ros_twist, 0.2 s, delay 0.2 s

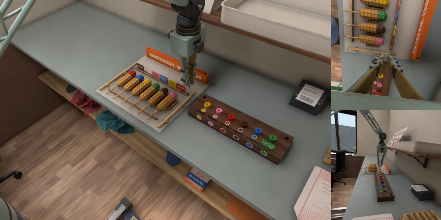R 911 -82 905, 0 -1 -100, 100 0 0, 15. Camera 252 -576 1622, 48 47 -74, 65 -76 -7

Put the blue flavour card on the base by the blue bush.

twist: {linear: {x: 0.031, y: 0.233, z: -0.012}, angular: {x: 0.00, y: 0.00, z: 0.00}}
gripper: {position: 0.015}
